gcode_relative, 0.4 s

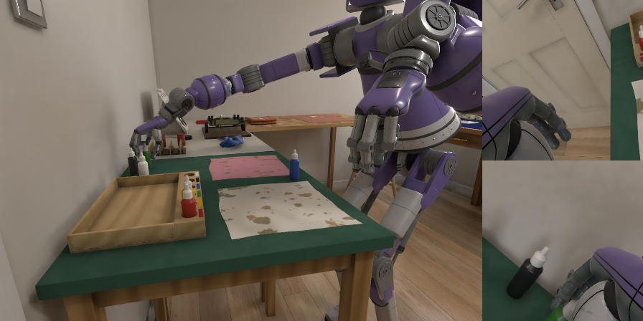R 751 -292 48, 17 -1 -99, 98 -7 17, 25, tips 15 24 124, 24 62 126, 6 65 125, -10 40 66. L 450 344 142, 0 0 -100, -94 -34 0, 43, tips 15 -18 124, 24 -76 125, 6 -76 125, -10 -41 66. Base. Camera 797 637 259, -38 -89 -26, -92 40 -3

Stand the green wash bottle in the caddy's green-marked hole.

T1 G91 G1 X0.1 Y-0.2 Z3.5 A0.0 B0.0 C0.0 S6.9
T1 M100 (thumb) 0.8 5.9 -0.9
T1 M100 (index) -0.2 0.1 -0.9
T1 M100 (middle) -0.1 -3.9 -1.2
T1 M100 (ring) 0.0 0.1 -4.3
T2 G91 G1 X0.0 Y0.0 Z0.0 A0.0 B0.0 C0.0 S42.9
